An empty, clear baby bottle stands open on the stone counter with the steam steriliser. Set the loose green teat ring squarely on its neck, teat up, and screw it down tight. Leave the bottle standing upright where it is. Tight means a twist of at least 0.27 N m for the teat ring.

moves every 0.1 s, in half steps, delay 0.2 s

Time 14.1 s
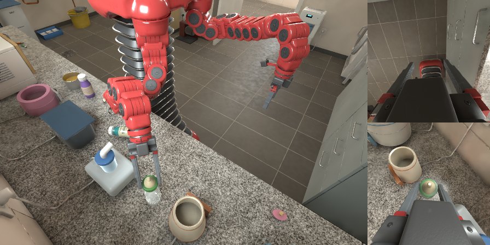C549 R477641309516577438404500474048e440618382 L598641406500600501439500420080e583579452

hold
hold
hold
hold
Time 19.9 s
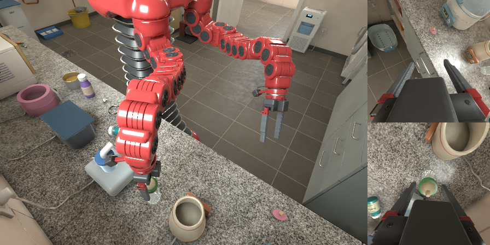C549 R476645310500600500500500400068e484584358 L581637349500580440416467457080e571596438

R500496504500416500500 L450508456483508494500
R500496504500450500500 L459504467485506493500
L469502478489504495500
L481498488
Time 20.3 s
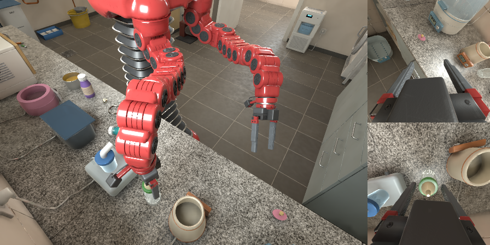C549 R476645310500600500562500422068e484584358 L572638340499573431413466465080e565600435

hold
hold
hold
hold
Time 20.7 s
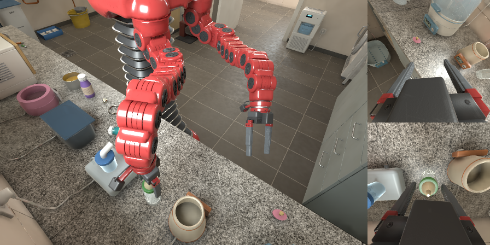C549 R476645310500600500570500429068e484584358 L568639336499570428411466468080e562601435

hold
L500496504
L498494506
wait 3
R500498504500500500492
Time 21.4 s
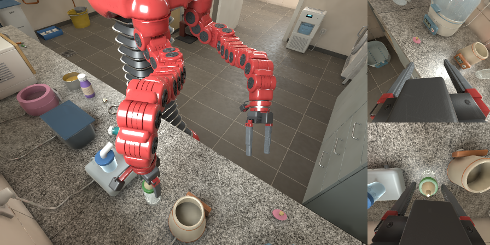C549 R476645310500600500570500429068e484584358 L568639337499569428411466468080e562602435

R501498506500500500460
R501498506500500500460
R501498506499500502460
R500498504499500502490
R500500504500500500490 L498498503
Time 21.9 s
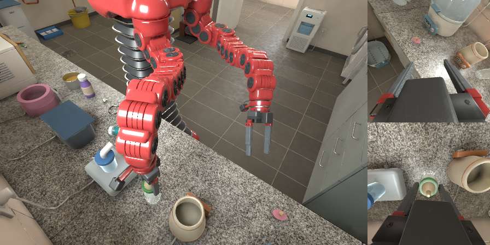C549 R476645310500600500570500429050e485584358 L568639337499569428411466468080e562602435

R500504504500500500490 L489500495497502498500
R500510504500504500500 L475502487493504496500
R500512504500534500500 L453506473487506494500
R501512503500570500500 L433510460484508492500
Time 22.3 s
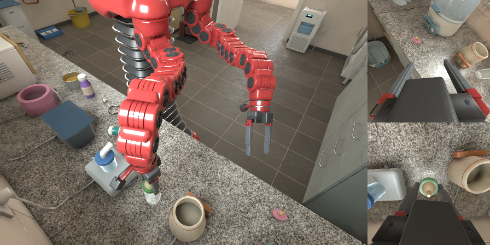C549 R477645310500600500570500429049e485584358 L567639337499569428411466468080e562602435

R499512502500606500500 L414514449479512489500
R499512502500632500500 L399518447476514485500
R499512502500646500500 L386520448475514484500
R501512503500652500500e503506499 L379518451473516483500e433514486
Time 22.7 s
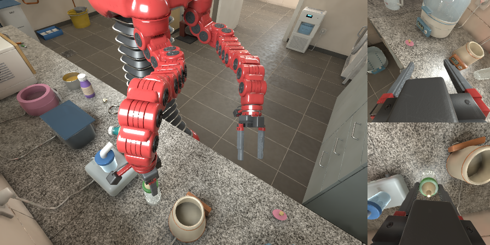C549 R477646310500600499548499412049e485584358 L559640331499564423409468474080e557604433

R501512503500654500500e503502499 L377520459475516484500
R501512503500654500500 L372518466475516484500
R501512503501656498500 L370520476475516484500
R501512503501656498500 L367516481475518484500
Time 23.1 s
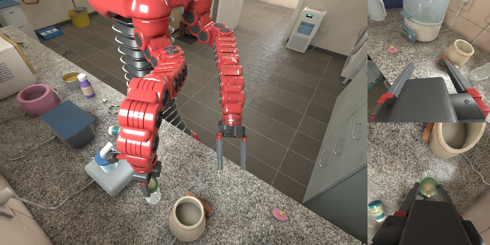C549 R477646310500600499472499404049e485583359 L541643323498553415405473486080e547606431

R500512504501656498500 L363516488475518484500
R500512504501656498500 L364514494475518484500
R501512503501656498500 L367514500475516484500
R501512503501656498500 L370514507475516484500
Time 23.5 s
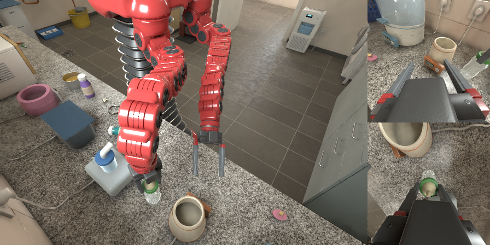C549 R476646310500600499410499456049e485582359 L521646319494542410402481498080e535611430

R501512503501656498500 L371510512475516484500
R501512503501656498500 L372512515475518484500
R501512503500656500500 L376510516475518484500
R501512503500654500500 L383516508478516486500
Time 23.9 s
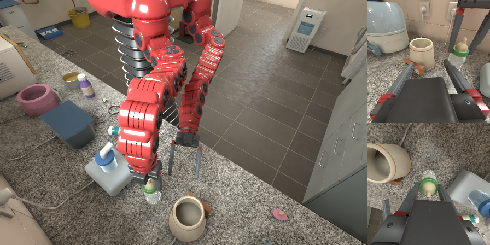C549 R476646310500600499407500536049e485583359 L500648320488531406401490509080e522626432

R501512503500654500500 L408518488485510490500
R499512502499654497500 L437518465
R499512502499646497500 L462514447495502497500
R499512502500632500500 L478510441
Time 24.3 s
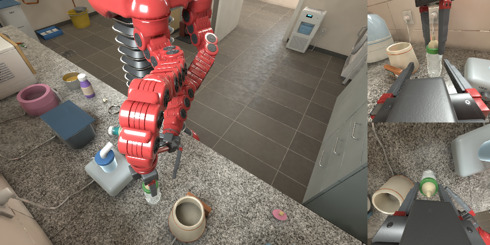C549 R477646310499600500463500593049e486583358 L482651321482522404402499518080e510636434

R501508503500594500500 L487508446
R501504503 L493496455
hold
R500502504 L501492487
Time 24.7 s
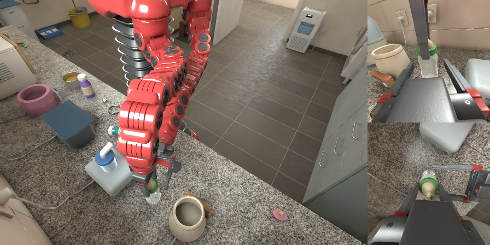C549 R477646310500600500532500595049e485583358 L477654312481520404402501520080e504635425

L502490497
L502496501499500502460
L500498504499500502460
L500498504500500500460
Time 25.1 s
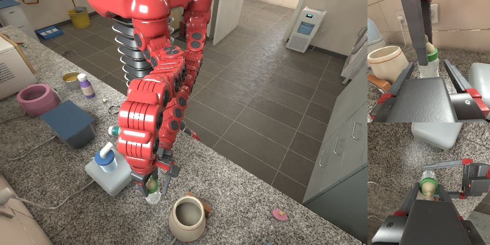C549 R477646310500600500541500591049e486583359 L476653308481520404402501519080e501632422

R499502502500502500500 L501498503500500500460
L501496503500500500460
L500496504500500500490
R500502504498506499500 L500496504500500500490
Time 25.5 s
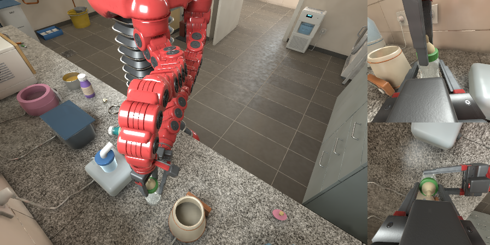C549 R477646310500600500542500591049e485583359 L476653308481520404402500519052e501632422

R500502504498528499500 L500496504500500500490
R500502504498554499500
R501502503500582500500
R501502503500598500500 L500496504500498500500
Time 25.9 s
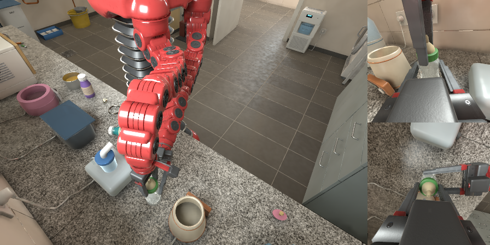C549 R477646310500600500545500589049e485583359 L476653308481520404402500520052e502632422

R501502503500590500500
R498502503498570499500 L500496504500498500490
R500502504498546499500 L500496504500498500490
L500496504500498500490
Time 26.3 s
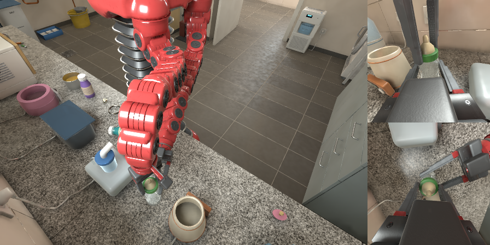C549 R477646310500600500578500562049e485582358 L476654308481520404402500520050e502632422

hold
hold
R501502503
hold
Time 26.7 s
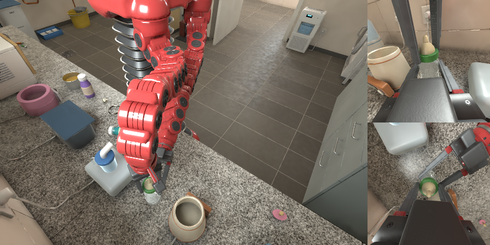C549 R476646310500600500587500549049e485583359 L476654308478520404402500522050e503631422

R501502503500508500525 L501496506500492500530
hold
hold
hold
hold
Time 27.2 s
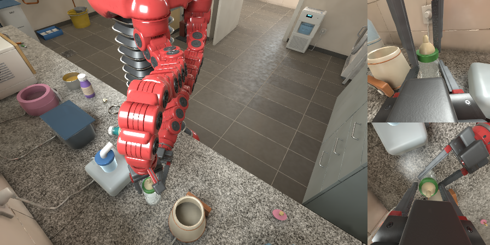C549 R477647310500600500588500547066e485583359 L476653308479520404402500521054e502631422

hold
R501494503
R501482503 L502496515
R501464503498500499503 L505492529
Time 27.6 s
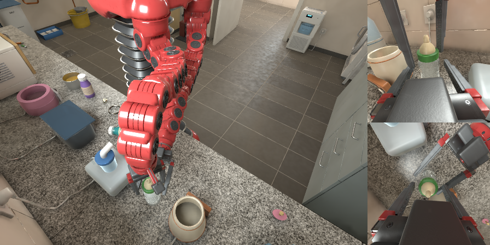C549 R476647310500600500589500545074e486583359 L476654308481520404402500519080e501632422

R500446500491500499500 L511488550
R499434497482500498505 L516482565
R500430493475500498500 L529480570501500503500
R501432491468500498506 L549472565504496505500
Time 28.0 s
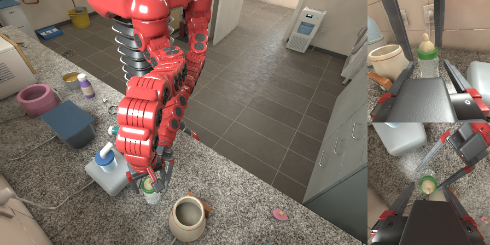C549 R477643310500600499589500545074e486581359 L477653311482520404402500519080e504635425

R499438490468500498500 L578474545509492508500
R500454493472500499500 L606474520516488512500
R499468494481480504500 L629482499522484514500
R499482497487448513500 L638486489524484515500
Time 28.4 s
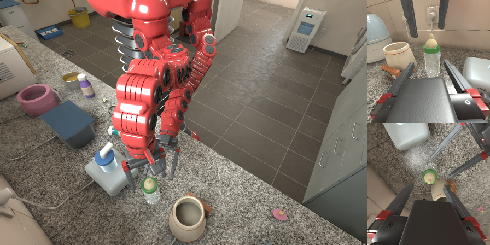C549 R477633309502599484589506545080e488579365 L483651321483522404401498517080e509637435

R500490500493412522500 L643486487525482516500
R501494503495384530500 L646484491527482517500e601408472
R501494503497368534500 L645484500527482517500e597400479
R500496504496360536500 L646480510527482517500
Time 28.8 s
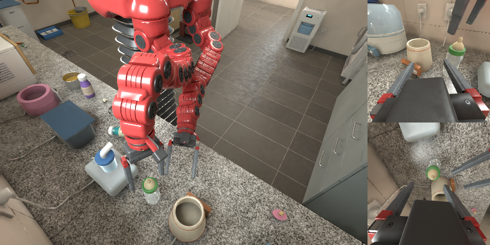C549 R477629307502597475577514562080e489580368 L503648320489531406401488507080e523627433

R498496503498356537500 L645476519527482517500
R498498503498354537500 L644478528529482518500
R498496503498354537500 L639474535527482517500
R499496502498356537500 L635474546529484518500
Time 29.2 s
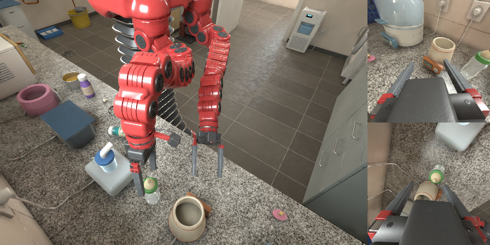C549 R477629307502597475514524596080e489580368 L526646320495544410402479495080e538613431

R501496503496356536500 L627474553529484518500
R501496503496354536500 L624476563529484518500
R500498504497354538500 L623474571529484518500
R500498504497354538500 L619476578530484517500
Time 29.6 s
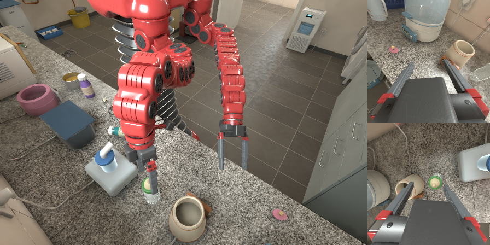C549 R477629307502597475438520576080e489580368 L547642325499556417406471482080e550606432

R500498504497354538500 L615476588532484516500
R501496503498356537500 L607480597535484515500
R499496502498356537500 L599480606535484515500
R498496503498356537500 L593484614538482515500
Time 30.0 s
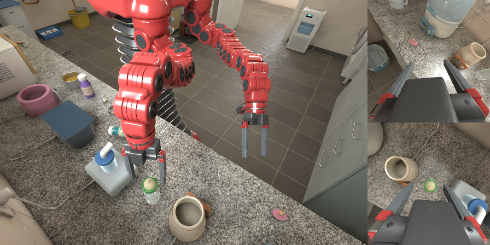C549 R477629308502597475400504509080e489580368 L566639336500568427411466469080e561603436

R498496503496354536500 L588488623539482513500
R500496504496354536500 L580490627542482513500
R501496503496372533500 L571496633545482512500e554444527
R501498503497400527500 L562498637546480510500
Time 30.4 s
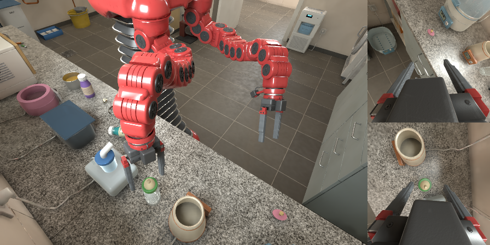C549 R477629307502597476424485437080e489580368 L582636353500580440417466455080e571597440

R501498503498434518500 L551504635546480510500e542432534
L540508627542480508500
L529508607537484505500
L518508580528488504500
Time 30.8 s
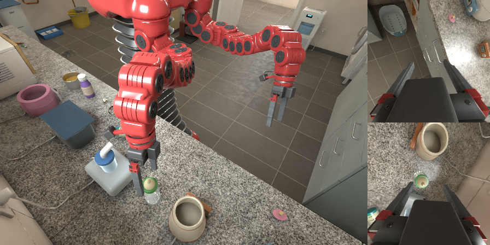C549 R477629307502597475476476406080e489580368 L592635373500591459424473440080e578591445

Re500500500 L510508554521492504500e512466508
hold
hold
R498496503
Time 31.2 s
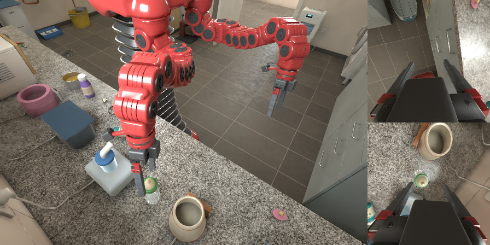C549 R477629307502597475483476405080e489580368 L596636386500597474430482431080e582586449

R498496503
hold
hold
L500498504
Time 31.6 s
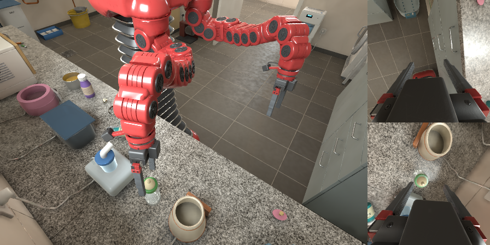C549 R477629307502597475483476405080e489580368 L596637388500597477431483430080e582583449

hold
R501490503 L500492504
R501482503 L500482504
R501468503e503470499 L499470502e502468497
R500456504e504456500 L499456502e500454496
R500442504e503442499 L498444503e501442498
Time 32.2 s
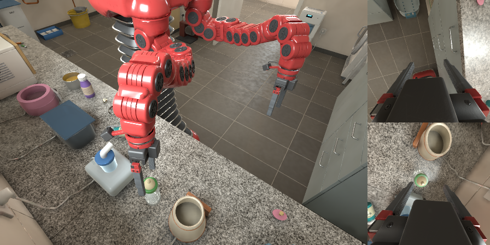C549 R477628307502597475482476405080e489579368 L596636388500597477431484430080e582583449

R500432504e503436499 L498434503e502434497
R500426504e502430497 L500426504e500428496
R499428502e502434497 L501430503e502430497
R499434502e502438497 L500434504e502434497
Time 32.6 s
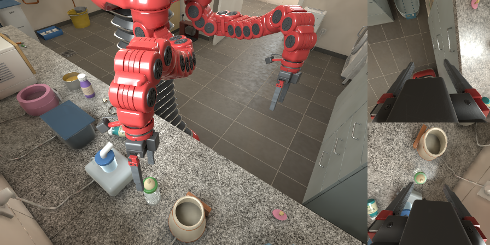C549 R477619308502597475482476405080e489572368 L596627388500597477431484430080e582575449

R499434502e502438497 L498434503e501434498
R500434504e504436498 L500434504e501434498
R500434504e503436499 L500434504e502432497
R500434504e503436499 L500436504e502434497
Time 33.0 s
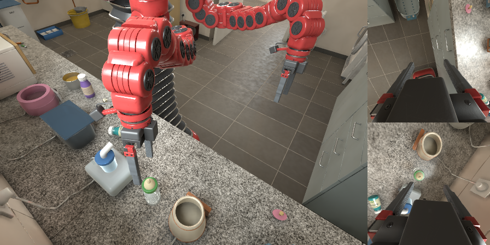C549 R477609307502597475483476405080e489561368 L596617388500597477431484430080e582565449

R501434503e503438499 L498436503e502434497
R501432503e502436497 L499432502e500432496
R501432503e502436497 L501432503e502432497
R500434504e501436498 L501434503e502436497
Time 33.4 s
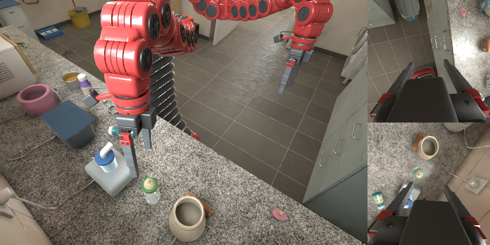C549 R477599307502597475483476405080e489551368 L596607388500597477431484430080e582555449

R498434503e501436498 L500434504e502434497
R500432504e501436498 L498434503e501434498
R500442504e504444498 L498442503e501440498
R500442504e504444498 L500442504e501440498
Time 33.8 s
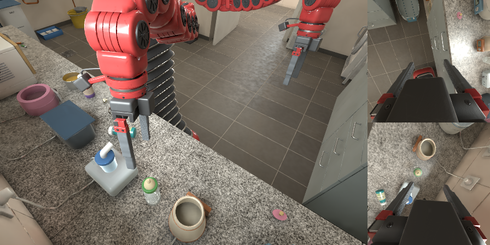C549 R477589307502597475482476405080e489541368 L596597388500597477431484430080e582545449

R500442504e501444498 L500442504e502440497
R501436503e501438498 L500438504e502438497
R501438503e503440499 L500440504e502438497
R498444503e504444498 L500446504e501444498
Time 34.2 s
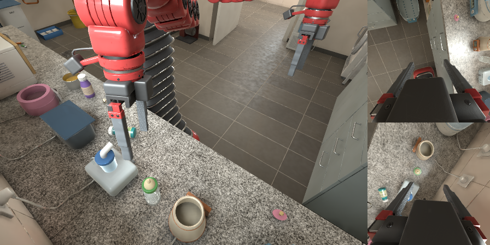C549 R477580307502597475482476405080e489533368 L596588388500597477431484430080e582536449

R498456503e503454499 L500458504e501452498
R500468504 L500470504
hold
R500490504
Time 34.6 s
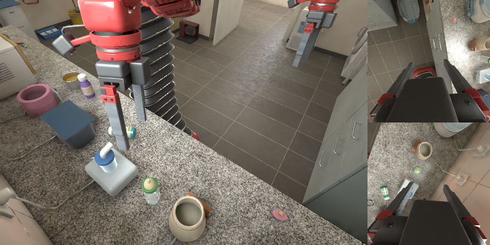C549 R477572307502597475483476405080e489524368 L596580388500597477430484430080e582527449

hold
hold
R491498492494502501500 L498496503
R481502478490504505500
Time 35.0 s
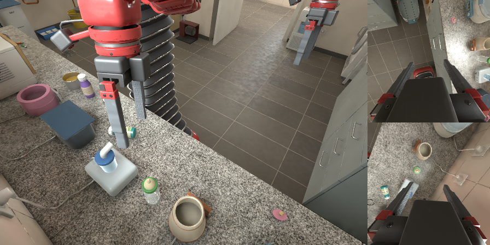C549 R477571307502597475483476405080e489522368 L596579388500597477431484430080e582525449

R461506456480506509500
R443510437473508513500e482548491 Le502494497
R424512423463510517500e474562493 Le501492498
R406512416458510518497e459580493
